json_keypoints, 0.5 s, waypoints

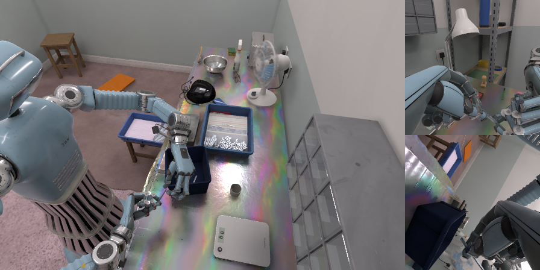R 475 -51 196, 82 51 -25, -55 82 -13, 0, tips 18 76 126, 18 93 127, 6 65 80, -10 65 57, -22 63 51. L 521 -16 243, -46 -41 -79, -65 76 -1, 17, tips 26 -76 127, 25 -101 128, 7 -119 127, -9 -63 65, -21 -61 57. Camera 685 -384 953, -10 67 -74, 99 17 3
{"right": {"points": [376.2, -112.0, 225.8, 480.5, -59.1, 196.9, 469.5, -42.6, 194.3], "thumb": [17.9, 75.8, 126.0], "index": [18.2, 93.2, 127.4], "middle": [6.2, 64.6, 79.9], "ring": [-10.1, 64.5, 57.5], "little": [-21.7, 62.5, 50.9]}, "left": {"points": [577.1, 32.9, 337.3, 509.3, -2.0, 242.7, 533.7, -30.4, 243.2], "thumb": [26.0, -76.1, 127.1], "index": [24.9, -101.2, 127.5], "middle": [6.6, -118.9, 126.8], "ring": [-9.2, -63.0, 64.7], "little": [-21.0, -60.7, 57.0]}}

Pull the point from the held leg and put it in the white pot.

{"right": {"points": [376.3, -112.2, 225.6, 480.5, -59.3, 196.7, 469.5, -42.8, 194.1], "thumb": [14.7, 82.7, 123.6], "index": [19.4, 84.6, 124.4], "middle": [7.5, 64.4, 75.9], "ring": [-10.5, 65.1, 57.4], "little": [-21.3, 61.6, 50.8]}, "left": {"points": [577.5, 32.4, 337.2, 511.5, -4.6, 242.8, 531.6, -28.1, 243.0], "thumb": [26.0, -80.1, 126.1], "index": [23.9, -95.4, 125.4], "middle": [6.5, -118.3, 126.7], "ring": [-9.4, -63.3, 64.5], "little": [-20.4, -60.6, 56.8]}}
